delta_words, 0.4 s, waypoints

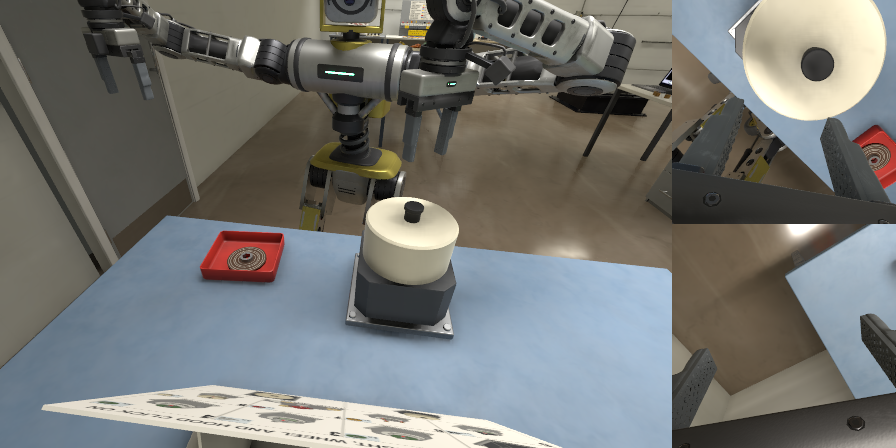R -466 167 750, 0 100 0, 90 0 -44, 110. L 154 192 495, 0 100 0, -88 0 -48, 60. Base. Camera 498, 1 57 82, 100 -2 0

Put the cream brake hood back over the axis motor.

done
